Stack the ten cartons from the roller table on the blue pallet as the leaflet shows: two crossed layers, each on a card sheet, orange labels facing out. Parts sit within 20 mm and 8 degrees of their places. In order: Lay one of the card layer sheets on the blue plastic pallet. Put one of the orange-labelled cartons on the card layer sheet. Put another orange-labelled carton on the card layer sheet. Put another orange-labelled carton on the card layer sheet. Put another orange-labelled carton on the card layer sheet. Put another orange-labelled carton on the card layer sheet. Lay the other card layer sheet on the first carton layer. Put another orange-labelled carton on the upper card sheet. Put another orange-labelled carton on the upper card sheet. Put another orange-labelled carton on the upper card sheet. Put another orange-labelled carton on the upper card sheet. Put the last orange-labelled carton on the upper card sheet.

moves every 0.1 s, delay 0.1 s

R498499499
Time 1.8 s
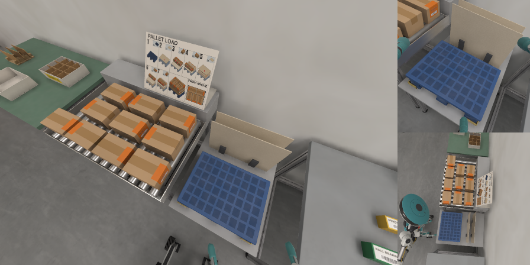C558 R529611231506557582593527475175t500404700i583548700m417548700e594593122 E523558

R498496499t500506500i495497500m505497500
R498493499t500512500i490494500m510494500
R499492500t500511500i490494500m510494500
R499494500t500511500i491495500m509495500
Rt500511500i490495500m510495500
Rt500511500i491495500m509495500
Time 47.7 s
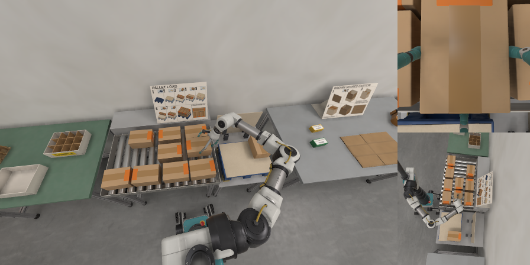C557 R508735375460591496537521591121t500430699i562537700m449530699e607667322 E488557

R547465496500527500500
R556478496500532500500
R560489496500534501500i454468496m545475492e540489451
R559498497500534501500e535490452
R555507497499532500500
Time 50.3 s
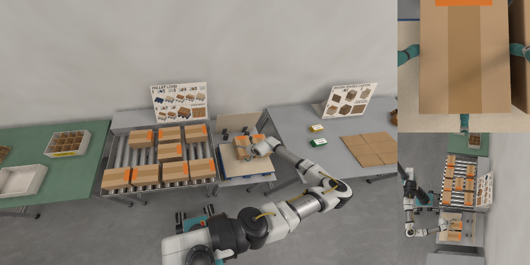C557 R589763377495592540591520465145t500419699i571541700m437538700e636660280 E488557

Rt500501500
R498497498500500497500i501501499m498500500
R497494498501500491500t500502500
R497490499502500486500i502502499
R498488499502500482500i501500499
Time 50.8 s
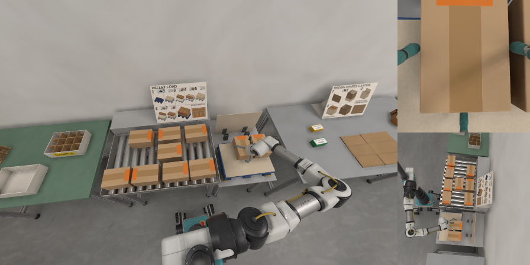C557 R589762377503591541593513465149t500420699i573542700m431540700e636661282 E488557

R502489500502501484500i499499500
R508492501i497498500
R512495501501501495500i496498500
R513498500500500498500
R509497499t500503501
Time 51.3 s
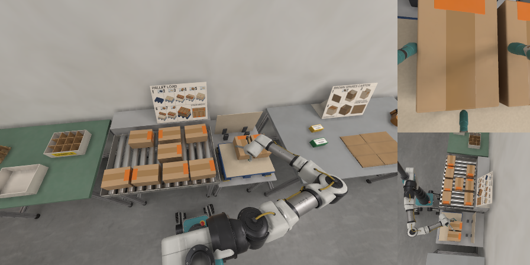C557 R593759378516589542594500465148t500418699i569540699m431540700e635661284 E488557

R504493499500500501500
R501491499t500504501
hold
hold
Rt500503500
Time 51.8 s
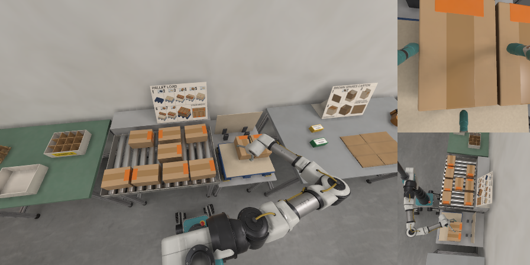C557 R594758378516589542594500465147t500420700i569540699m431540700e636660282 E488557

hold
Rt500503500
Rt500503501
R500492499t500497501i505503500m496503500
R499480499t500495501m495503500
R495465500500499500500t500496500
R486455501500496500500t500498500
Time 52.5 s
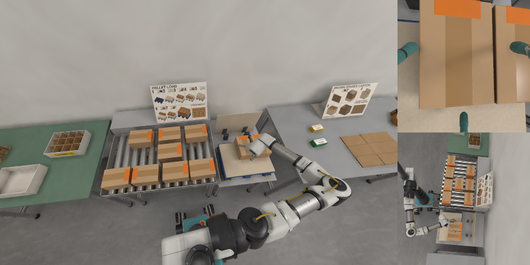C557 R594754378516589542594500465156t500416700i573542699m427543700e636660282 E488557

R473456504499492501500
R456465507498487502500
R442476511498482502500e490501527
R433484513498479502500
R429487514498478502500
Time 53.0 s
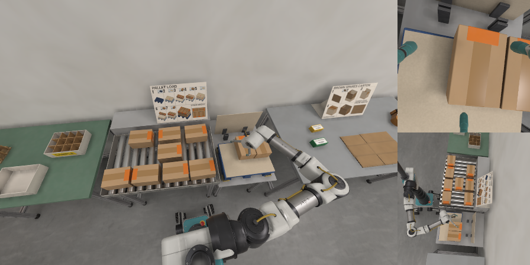C557 R574738382505590542599502485157t500415700i574542699m426543700e633659289 E488557

R428489513497478502500
R428489513498477502500
R428489513498477503500
R428488513498477503500e472502539
R428489513498478503500
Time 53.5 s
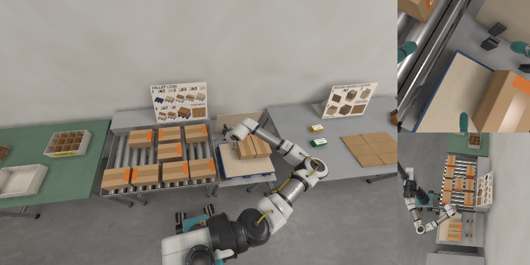C557 R545734387489592538599505516157t500415700i574542699m426543700e624661304 E488557

R428489514498478503500
R428489514498478503500
R428489514498477503500
R428489515498477503500
R427490515498478502500
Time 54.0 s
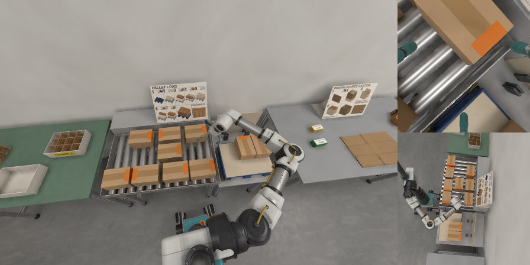C557 R509730393473593526585510552157t500415700i573542699m426543700e603663326 E488557

R427490515498478502500
R427491514498478502500e440503532
R427493515498478502500e434502530
R427494515498478501500
R426495515497477501500
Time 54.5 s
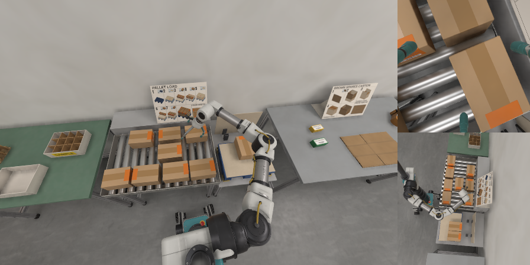C557 R476727399464593511562515577157t500415700i574542699m426543700e574664340 E488557

R429495514498478500500
R434496512498480500500
R446496510499484500500
R460497507499488501500
R476498504500493501500
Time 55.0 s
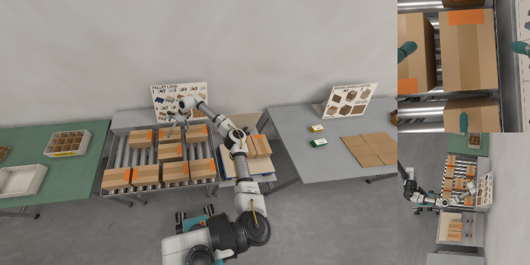C557 R450726404463593496538519591157t500415700i574542699m426543700e541663344 E488557

R489498501
hold
hold
hold
hold
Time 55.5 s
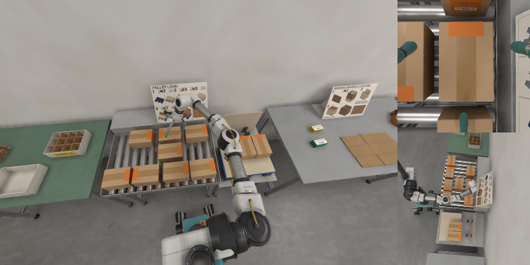C557 R447725404463593495535519592157t500415700i574542699m426543700e537663344 E488557

R499510501
R498522503
R498535503
R498540501
R499540500
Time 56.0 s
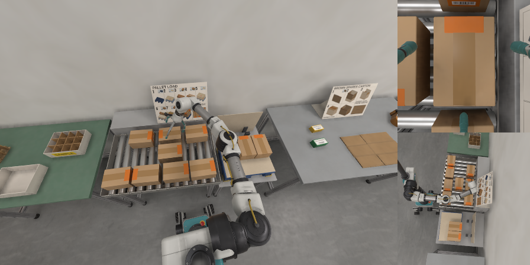C557 R447736406463593495535519592157t500415700i574542699m426543700e534668343 E488557

R500538499t500501499i497498500m502499500
R500530499t500504499i495497500m504497500
R500524498i495497500m503498499
R500512498i499499500m500500499
Rt500508502i490495502m508495502
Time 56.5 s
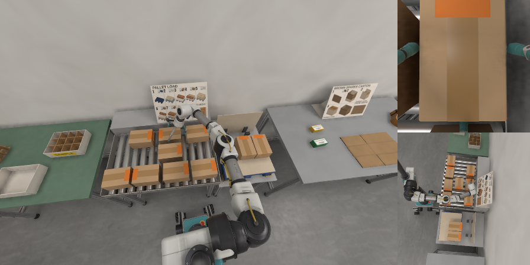C557 R447749406463593495535519592147t500419699i568539699m430540699e533675341 E488557

Rt500503500i499500500m502499500
Rt500502500i499500500m502499500
R499499499t500504500i494496500m505497500
Rt500520501i474484501m526485501
Rt500535501i457475498m543475499
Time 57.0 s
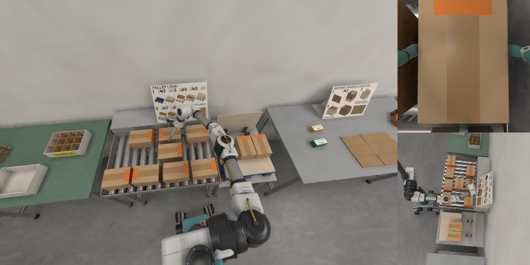C557 R447749406463593495535519592134t500425700i563537700m436536700e532675341 E488557

R499497498t500540500i452472496m548473497
R500489499i453472496
R500479499i454471495m546473496
R500470499500500500500t500535499i454469495m546472496
R499469497
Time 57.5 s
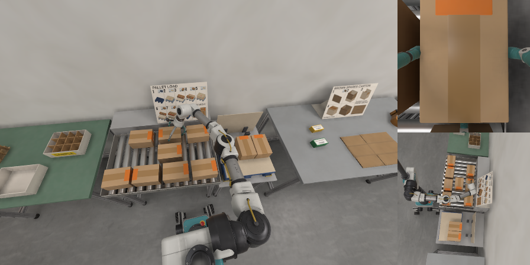C557 R447744406463593495535519592130t500429700i561537700m438536700e534672342 E488557

R499478497
R499487498
hold
hold
R500497498500500501500
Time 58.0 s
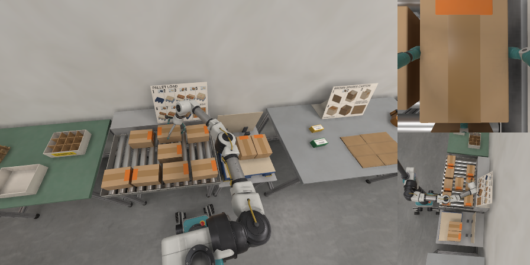C557 R447739406463593495535519592130t500429699i561537700m438536700e534670342 E488557

hold
hold
R502485497500501500500
R506471496500503500500
R515456494500506500500
R526452490500510501500
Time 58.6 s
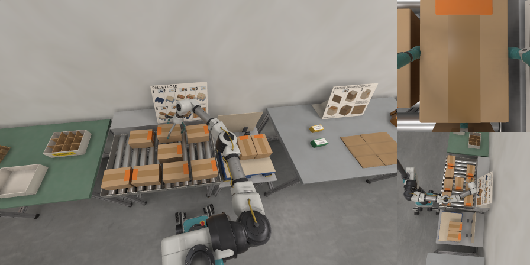C557 R448736405463593496537519591130t500429699i561537700m438536700e536668342 E488557

R543461485500517501500
R557474480500523501500
R568488476499528500500
R572494475499529500500t500535500i454468495m547472496
R573497474499530500500
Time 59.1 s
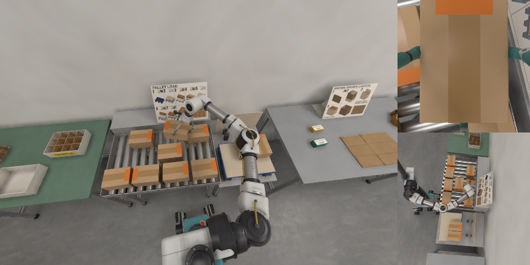C557 R470722399464593509564518575130t500429699i561537700m438536700e573662340 E488557

R572497475499530501500
R572497474499530501500
R571497475499530500500
R571497475499531500500e558491461
R571497476499531500500
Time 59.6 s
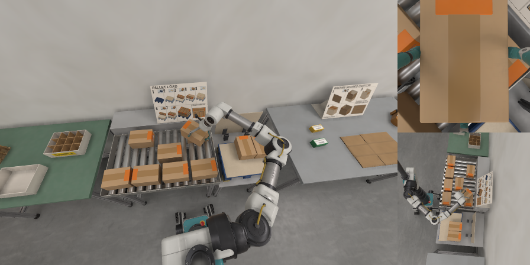C557 R503722390471593524591519538129t500429699i561537700m439536700e603659326 E488557

R571497476499530500500
R570498476499529499500
R562498479500527499500
R554500481500524499500
R544512485500520500500
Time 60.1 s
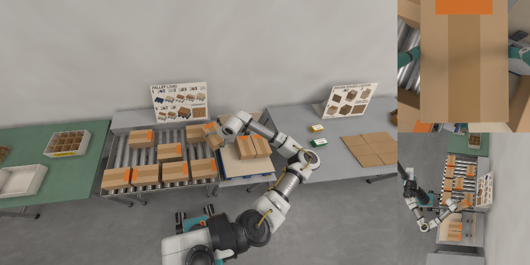C557 R534722382484593534598519494129t500429699i561537700m439537700e621657308 E488557

R538527487499516500500i455467495m546473496
R534545488500514500500
R531557489500513499500
R526564490500511499500e508510486
R521562492500509500500
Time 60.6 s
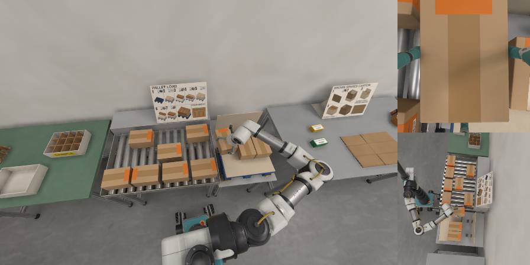C557 R550736378492593536594519472130t500429699i561537700m439537700e627660299 E488557

R515554495501506500500
R511543496
R506531497
R503522498t500526501i465475499m534479499
R501511498t500509501i488492501m512493501
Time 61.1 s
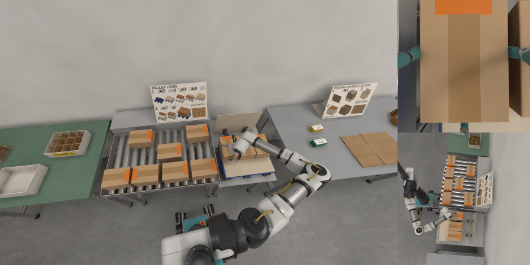C557 R557761376495593537591519464130t500429699i561537700m439537700e627665298 E488557

R500503499t500499500i501500500m499500500
Rt500499500i501501500m499501500
R500499499t500499500i501500500m499501500
R500499499500501500500t500499500i501500500m499501500
Rt500495500i504502500m496502500
Rt500495500i505502500m495502500
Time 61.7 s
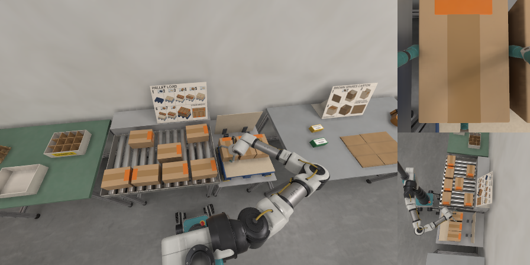C557 R558763376496593537591519464138t500424699i565539700m436539700e627666298 E488557

Rt500496500i503501500m497501500
Rt500499500
R499498498500500499500t500501500
R498495498501500494500
R497491498501500488500m499499500
R496489499502500483500
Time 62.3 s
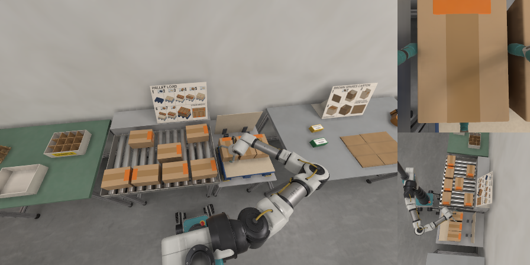C557 R558763376499593537592515464146t500421699i568540700m432540700e626666300 E488557

R498488499502500482500
R504491500502500487500
R510494500501500493500
R513497500
R512498500
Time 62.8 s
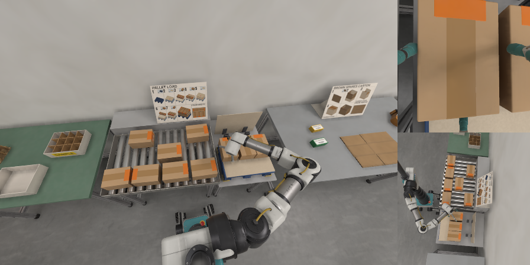C557 R561759377516590540593499464147t500419699i568540700m431539700e623666305 E488557

R506495500
R502492500t500503501
R499492499
Rt500503501
Rt500503501
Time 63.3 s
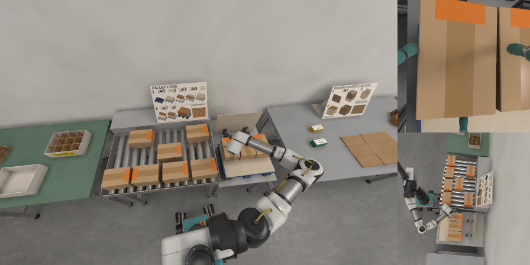C557 R563758377517590540593498464146t500420699i568540700m431539700e624666304 E488557

hold
hold
R500487499t500497501i505502500m495503500
R499475498500499501500t500495501e505489494
R495461495500496501500t500496500
R489457490499490501500t500498499
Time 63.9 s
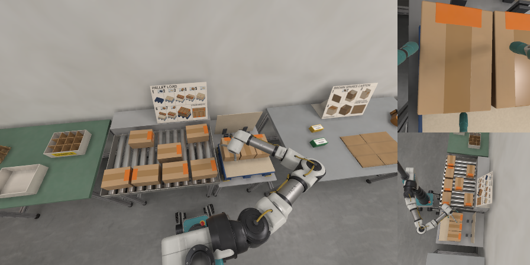C557 R563753377516590540594499465156t500416701i573542700m426542700e624664303 E488557

R481460483498482502500
R474468477497475502500
R468476472496469503500
R464481470495465503500
R463485469495464504500
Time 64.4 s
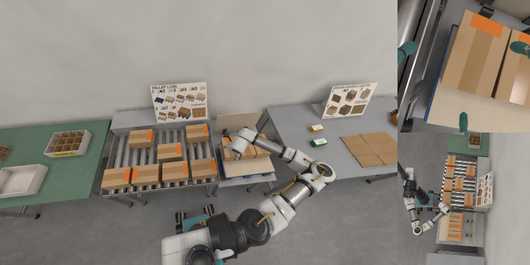C557 R551738367498593538600501503157t500415700i573542700m426542700e629659297 E488557

R462485469495464504500
R462486469495464504500
R462486470495464504500
R462487471495463504500
R462487471495464504500
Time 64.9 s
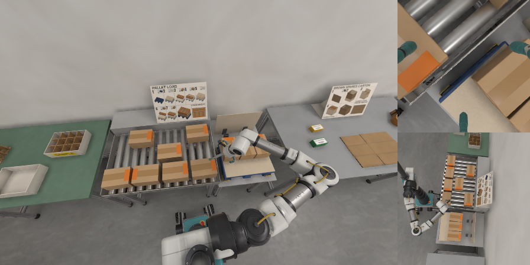C557 R533732353475594523583508555157t500415700i573542700m426542700e629659296 E488557

R462487471496464504500e492498513
R462487472496465504500e489500517
R466488475496469504500e489501517
R471490478496474503500e488504517
R478493483497480502500e490502514
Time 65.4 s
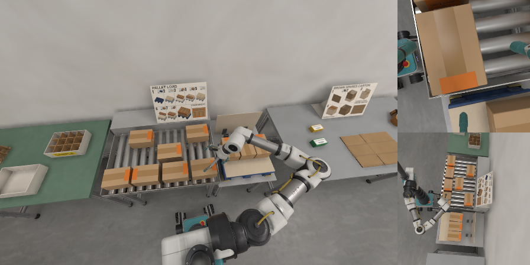C557 R518727341464593503549516586157t500415700i573542700m426542700e625659303 E488557

R485494488498486501500
R491496493499492501500
hold
hold
hold
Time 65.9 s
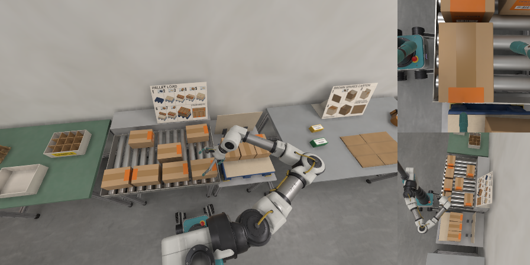C557 R513725336463593495533519592157t500415700i573542700m426542700e622659308 E488557

R503509502
R506520504
R506533504
R504539502
R501542500
R500539498t500502500i498499500m502499500
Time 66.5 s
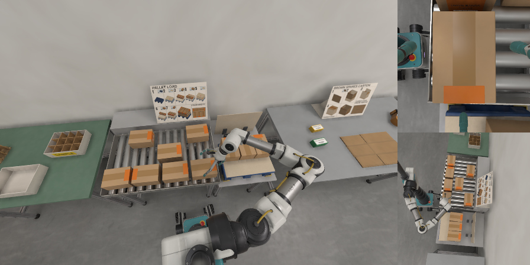C557 R515737338463593494533519592157t500415700i573542700m426542700e622664306 E488557

R499531498t500504500i496498500m504498500
R499522499t500504500
R499512499t500504500i497498500m503498500
Rt500504501i495497501m505497501
Rt500514501i482489502m518490502
